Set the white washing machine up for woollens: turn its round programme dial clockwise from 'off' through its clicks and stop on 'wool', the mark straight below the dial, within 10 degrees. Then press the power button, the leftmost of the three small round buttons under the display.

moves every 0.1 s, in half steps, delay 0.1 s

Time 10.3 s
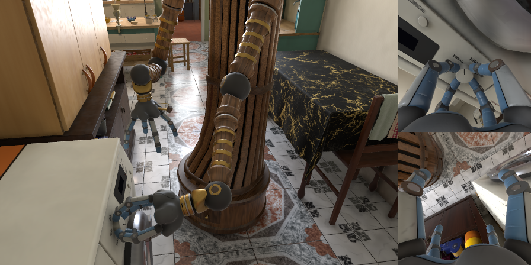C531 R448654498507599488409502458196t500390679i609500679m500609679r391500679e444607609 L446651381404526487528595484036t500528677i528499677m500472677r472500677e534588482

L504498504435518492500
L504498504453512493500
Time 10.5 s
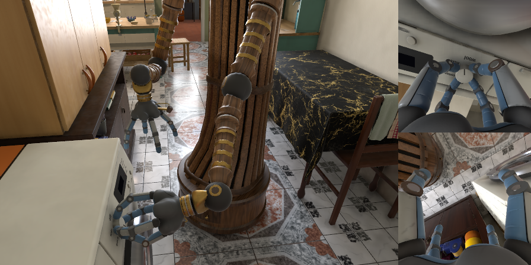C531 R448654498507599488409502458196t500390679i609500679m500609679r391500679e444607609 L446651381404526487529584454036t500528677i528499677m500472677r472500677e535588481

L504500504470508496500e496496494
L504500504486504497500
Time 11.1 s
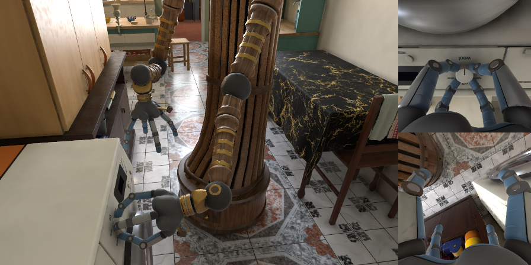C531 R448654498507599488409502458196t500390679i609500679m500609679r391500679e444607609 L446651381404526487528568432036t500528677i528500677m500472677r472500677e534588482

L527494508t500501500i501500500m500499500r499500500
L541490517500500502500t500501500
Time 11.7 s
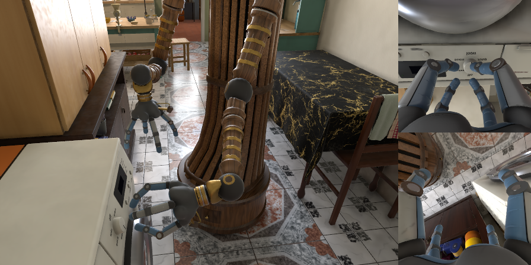C531 R448654499507599488409502458196t500390679i609500679m500609679r391500679e444607609 L457649389404521481528568432046t500533678i533500678m500468678r468500678e539598497

L501504576493484520500t500514501i515500501m500485501r485500501e556542593
L482510567493486520500t500508500e548528567
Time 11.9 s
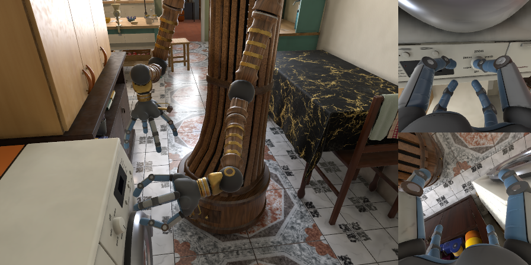C531 R448654499507599488409502458196t500390679i609500679m500609679r391500679e444607609 L457649398405515474529568432067t500544679i543500679m500457678r457500678e544604510

L469512552497490514500
L466510530499494508500r498500500
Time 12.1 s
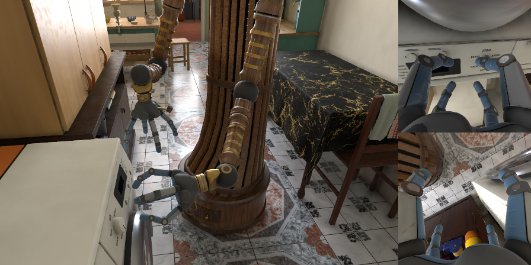C531 R448654499507599488409502458196t500390679i609500679m500609679r391500679e444607609 L455651404405509469528568432078t500549679i549500679m500452679r452500679e550608518

L469508512
L474506502m500499500
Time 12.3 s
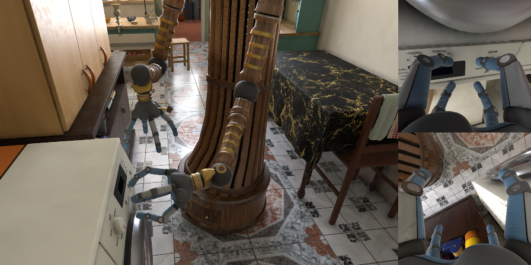C531 R448654499507599488409502458196t500390679i609500679m500609679r391500679e444607609 L452651406406507468528568432079t500549679i549500679m500451679r451500679e551609520

L478504499
L482502501
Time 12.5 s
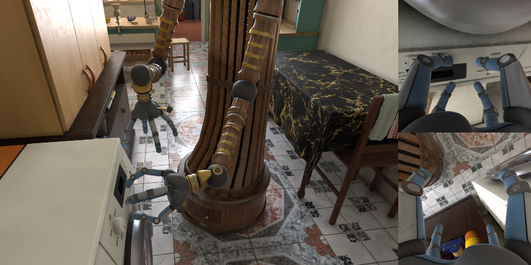C531 R448654499507599488409502458196t500390679i609500679m500609679r391500679e444607609 L448653406406506468528568432079t500549679i549500679m500451679r450500679e549608519

L484500501
L488502501
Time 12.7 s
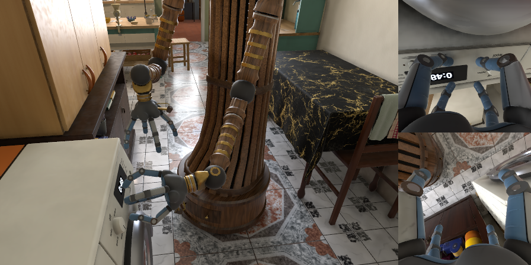C531 R448654499507599488409502458196t500390679i609500679m500609679r391500679e444607609 L446653406406506468528568432079t500549679i549500678m500450679r450500679e547607518

L490500499i502500501
hold
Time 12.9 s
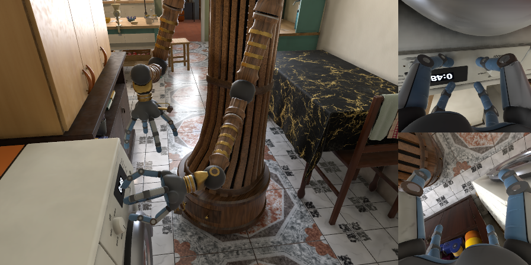C531 R448654499507599488409502458196t500390679i609500679m500609679r391500679e444607609 L446653406405507468528568432079t500549679i547500678m500450679r450500679e546607518

Li504501502
Li505501502
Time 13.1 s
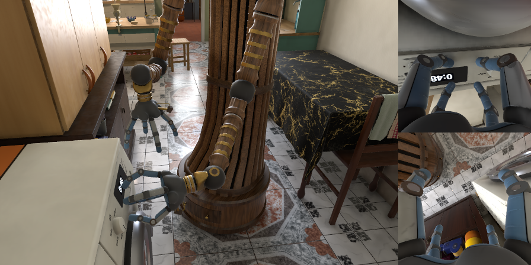C531 R448654499507599488409502458196t500390679i609500679m500609679r391500679e444607609 L446654406405507468528568432079t500549679i547499677m500450679r450500679e546607517

Li506502503
L502494502t500505500i512502503m500495500r495500500
L520488505t500511500i520502502m500490500r489500500
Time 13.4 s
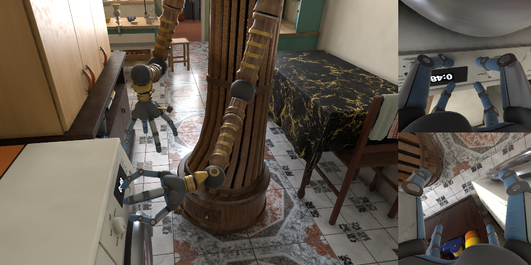C531 R448654499507599488409502458196t500390679i609500679m500609679r391500679e444607609 L446654406405507469528568432079t500549679i546499677m500450679r450500679e546607517

L549484509t500515500i528501501m500485500r485500500
L577478511t500517500i531500499m500483500r483500500
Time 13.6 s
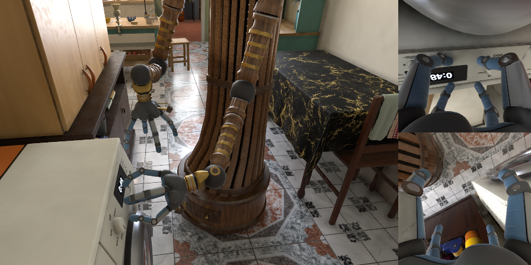C531 R448654499507599488409502458196t500390679i609500679m500609679r391500679e444607609 L447653406405507468528568432089t500555679i554501679m500446679r446500679e548608518

L593474512500500502500t500517500i517500499m500482500r482500500
R502498502 L593474514t500517500i510499499m500482500r482500500
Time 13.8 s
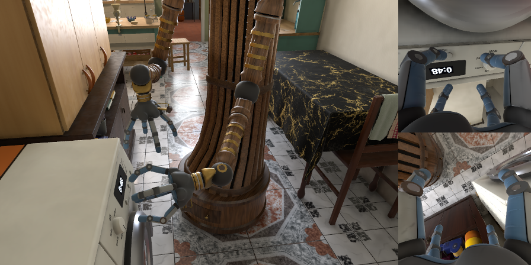C531 R448654499507599488409502458196t500390679i609500679m500609679r391500679e444607609 L455650407406507468528568432110t500565679i574501679m500436679r436500679e554610522

L579478511t500517500i508499500m500482500r482500500
L557484508t500517500i512499500m500482500r482500500
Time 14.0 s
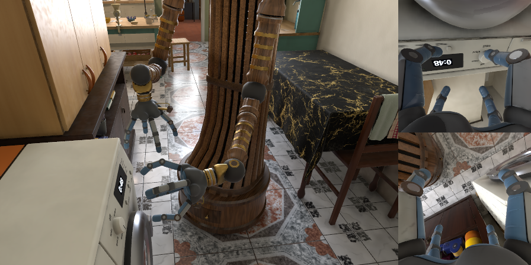C531 R448654499507599488409502458196t500390679i609500679m500609679r391500679e444607609 L463648408406507468528568433127t500574679i581501679m500427679r427500679e562611526

L532490504t500517500i516500500m500482499r482500499
L512494503t500517500i517500500m500482499r482500499
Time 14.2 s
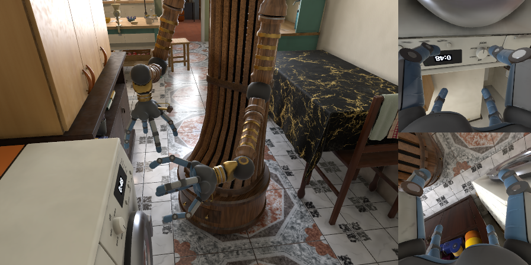C531 R448654499507599488409502458196t500390679i609500679m500609679r391500679e444607609 L471646409406507468528568433150t500585679i586500679m500416680r416500679e567612528

Lt500515500i516500500m500483500r483500500
Li510500500m500489500
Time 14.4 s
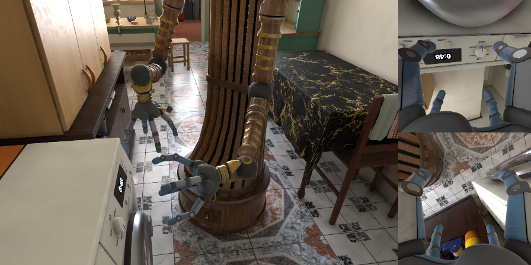C531 R448654499507599488409502458196t500390679i609500679m500609679r391500679e444607609 L473646409405507468528568432179t500600679i600500679m500401679r401500679e568612528

Lt500505500r496500500
L502498502
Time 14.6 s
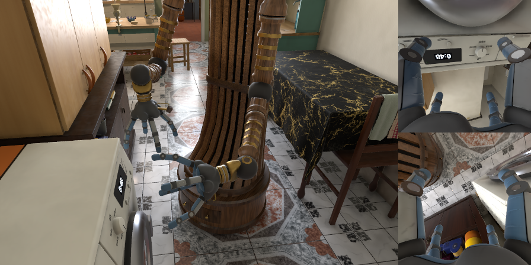C531 R448654499507599488409502458196t500390679i609500679m500609679r391500679e444607609 L473646409405506468527568432195t500608679i609500679m500390679r390500679e568612528

hold
hold
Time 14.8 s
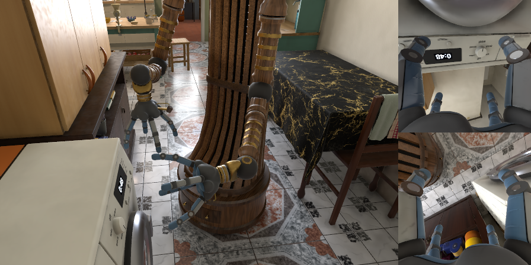C531 R448654499507599488409502458196t500390679i609500679m500609679r391500679e444607609 L473646409405506468527568432195t500610679i610500679m500390679r390500679e568612528

Lt500499500
hold
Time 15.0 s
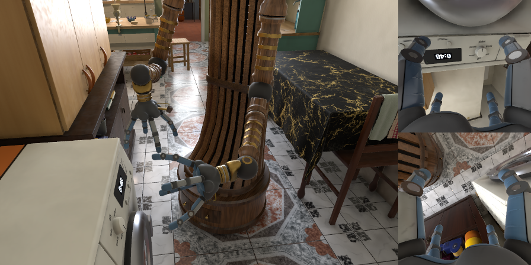C531 R448654499507599488409502458196t500390679i609500679m500609679r391500679e444607609 L473646409405506468527568432195t500610679i610500679m500390679r390500679e568612528

hold
hold
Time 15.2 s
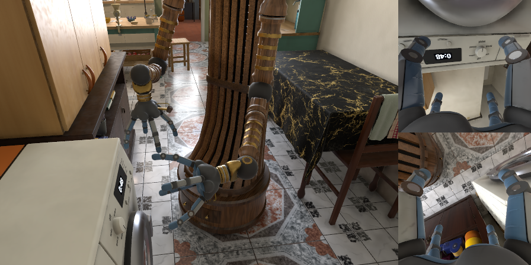C531 R448654499507599488409502458196t500390679i609500679m500609679r391500679e444607609 L473646409405506468527568432195t500610679i610500679m500390679r390500679e568612528

hold
hold
